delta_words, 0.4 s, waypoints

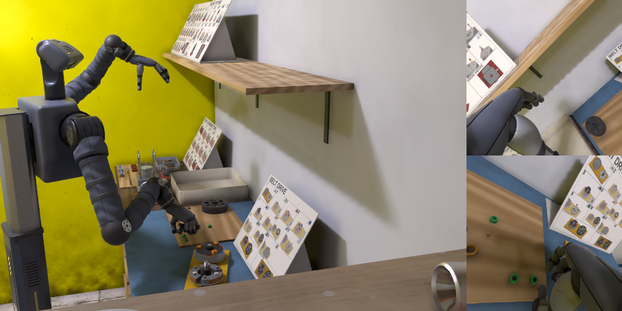R -192 773 1742, 0 100 -1, 99 0 -16, 14, tips 17 27 106, 17 67 107, 6 44 74, -10 40 66, -21 39 60. L -332 236 2053, 23 97 10, -96 24 -12, 96, tips 15 12 123, 21 -106 124, 4 -106 125, -13 -107 122, -28 -104 102. Camera 1609, 0 26 97, 100 1 0

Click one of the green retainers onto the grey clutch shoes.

R right 1 down 5 away 1 tipaway 0 close 1t500500500i500500500m500500499r500501499l499500500 L right 0
